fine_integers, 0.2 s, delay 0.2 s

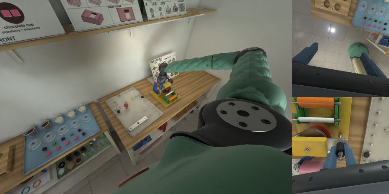R 627 -627 164, 0 0 -100, -25 97 0, 21. L 626 634 594, 0 0 -100, 0 -100 0, 110. Base. Head -38 47. Camera 124 -49 831, 54 -42 -73, -61 -79 0
62730,-62688,16400,-4028,31142,-8,2073,62564,63405,59377,31412,-13,-28,11000,0,0,0,-6560,8185

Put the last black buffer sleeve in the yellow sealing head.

62706,-62620,16372,-4025,31126,-14,3372,62487,63415,59409,31409,-12,-18,11000,-2,0,3,-6543,8182
